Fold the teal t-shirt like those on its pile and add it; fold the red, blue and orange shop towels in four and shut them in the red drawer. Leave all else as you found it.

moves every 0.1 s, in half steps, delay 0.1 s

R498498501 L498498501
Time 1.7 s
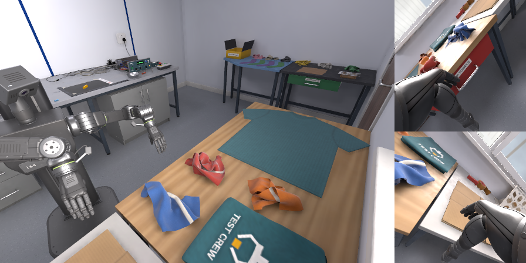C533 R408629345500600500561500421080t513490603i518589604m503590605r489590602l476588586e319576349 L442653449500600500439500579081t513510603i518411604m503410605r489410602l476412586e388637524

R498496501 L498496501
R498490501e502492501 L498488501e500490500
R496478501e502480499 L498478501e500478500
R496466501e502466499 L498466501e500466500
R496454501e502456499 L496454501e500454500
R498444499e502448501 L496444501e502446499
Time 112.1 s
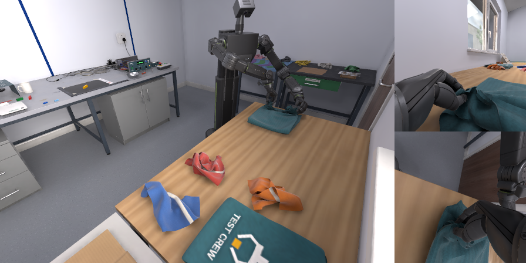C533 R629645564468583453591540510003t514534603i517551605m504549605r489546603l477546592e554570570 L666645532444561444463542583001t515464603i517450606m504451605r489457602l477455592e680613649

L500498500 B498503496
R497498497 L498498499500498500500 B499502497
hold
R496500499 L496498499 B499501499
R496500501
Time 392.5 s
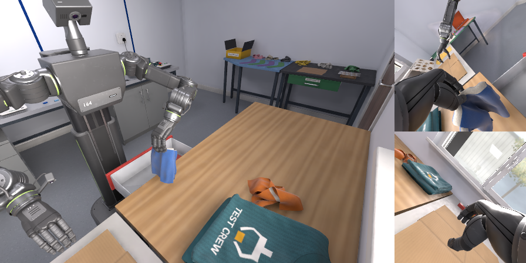C533 R414620312530594483582466453044t513511605i518568605m503568605r489568602l477570592e314559344 L464610391495600493563509577000t513463602i517450605m503451605r489456602l477454591e486583483

hold
hold
hold
hold
hold
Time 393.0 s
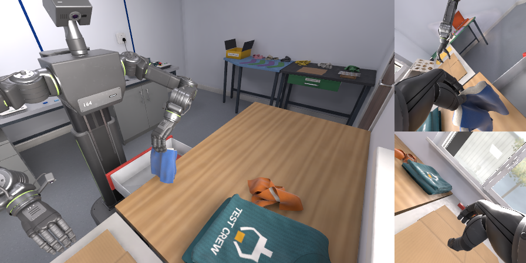C533 R414620312530594483582466453044t513511605i518568605m503568605r489568602l477570592e314559344 L464610391495600493563509577000t513463602i517450605m503451605r489456602l477454591e486583483

hold
hold
hold
hold
hold
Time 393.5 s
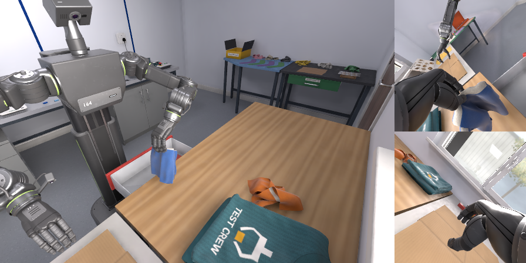C533 R414620312530594483582466453044t513511605i518568605m503568605r489568602l477570592e314559344 L464610391495600493563509577000t513463602i517450605m503451605r489456602l477454591e486583483

hold
hold
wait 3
L472498510497500503500
L443500516495500504500
L422500518494500505500
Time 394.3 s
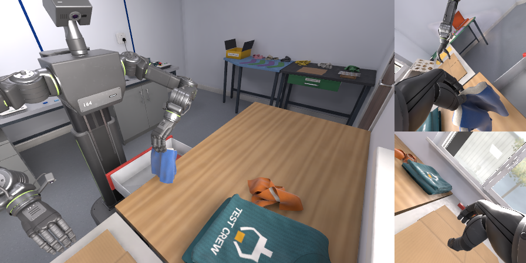C533 R414620312530594483582466453044t513511605i518568605m503568605r489568602l477570592e314559344 L463610392494600493563509577000t513463602i517450605m503451605r489456602l477454591e486583483

L416502518494500505500
L416502515492500506500
L417504512492500506500
L418504508492500506500
L419504505494500508500
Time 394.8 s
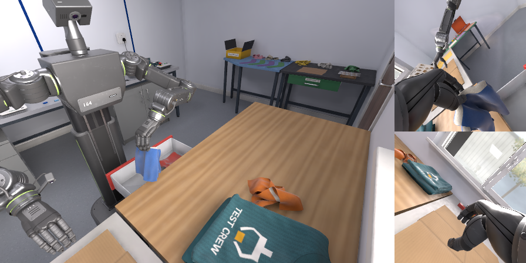C533 R414620312530594483582466453044t513511605i518568605m503568605r489568602l477570592e314559344 L444610394491599488563515576000t513463602i517450605m503451605r489456602l477454591e483589485

L422504503494502508500
L423504499492502506500
L427506496492500506500
L428508492492500506500
L427512488491500508500
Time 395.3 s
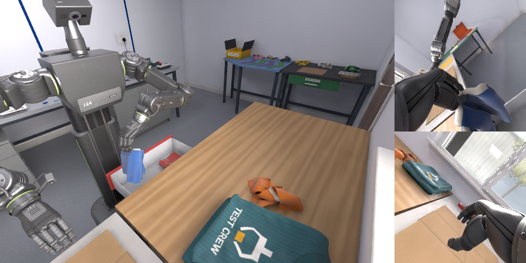C533 R414620312530594483582466453044t513511605i518568605m503568605r489568602l477570592e314559344 L429612394486598484562521575000t513463602i517450605m503451605r489456602l477454591e481593483

L425516482489500509500
L421522477489500509500
L419528474488500510500
L422536472488500510500
L427540472488500510500
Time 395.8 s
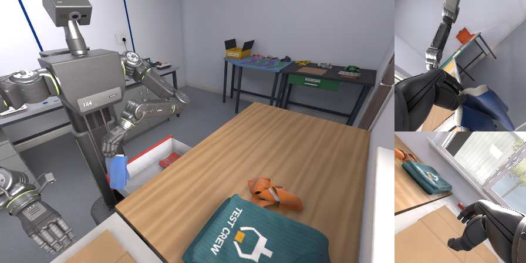C533 R414620312530594483582466453044t513511605i518568605m503568605r489568602l477570592e314559344 L413616389481595477561530574000t513463602i517450605m503451605r489456602l477454591e473601476

L440544475486500509500
L454546479488500507500
L470548483489500506500
L481548487492500506500
L488552489494500505500
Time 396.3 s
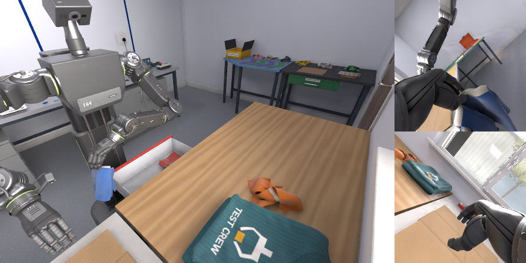C533 R414620312530594483582466453044t513511605i518568605m503568605r489568602l477570592e314559344 L400626383474591469558540570000t513463602i517450605m503451605r489456602l477454591e463610474

L491554492495500504500
L493554495495500504500
L496552498495500504500
L501548504494498505500
L506546511491498505500
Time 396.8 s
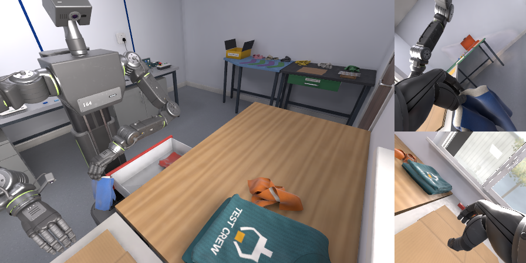C533 R414620312530594483582466453044t513511605i518568605m503568605r489568602l477570592e314559344 L398636381471590466557544569000t513463602i517450605m503451605r489456602l477454591e461613475

L513544518491500505500
L518542524492500506500
L520538527492500506500e526484522
L523534530492500506500
L524530532492500506500
